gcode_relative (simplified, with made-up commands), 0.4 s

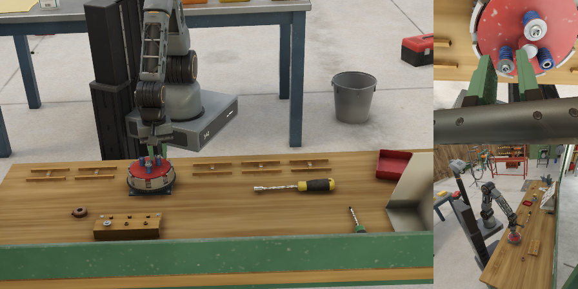R 161 -305 898, 1 -1 -100, -75 -66 0, 26. Base. Camera 1025 -1490 1740, -43 76 -49, 88 47 -4

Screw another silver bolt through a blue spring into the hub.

G91 G1 X0.0 Y0.3 Z-0.3 A-0.2 B0.8 C46.4 S25.7
